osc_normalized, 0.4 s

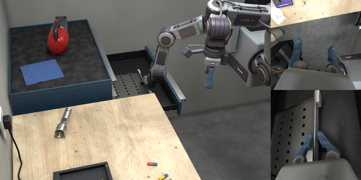R 318 -499 45, 27 -71 -65, -96 -19 -20, 5. L 344 303 600, 3 -1 -100, -42 -91 -1, 72. Base. Camera 843 1209 1275, -22 -78 -58, -96 27 0

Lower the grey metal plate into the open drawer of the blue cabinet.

[0.011, -0.002, -0.138, 0.000, 0.000, 0.000, 1.00, 0.000, 0.000, 0.000, 0.000, 0.000, 0.000, -1.00, 0.000, 0.000, 0.000]
